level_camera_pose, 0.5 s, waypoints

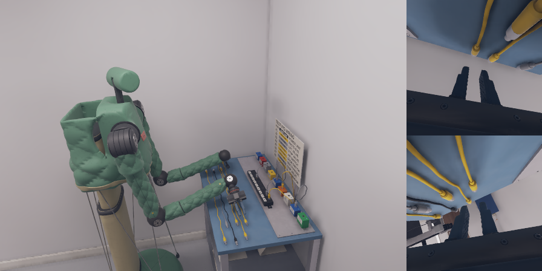R 153 1076 1199, 24 56 -79, 97 -22 13, 20. L 75 1075 1847, -7 57 82, -99 7 -12, 21. Base. Camera 1135, -3 42 91, 100 7 0
R538769550524556421597478513020 L519769712493557582401507488021 B500500500

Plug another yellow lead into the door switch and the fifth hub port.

R543778547512557419599499514020 L520778716490557581401500487021
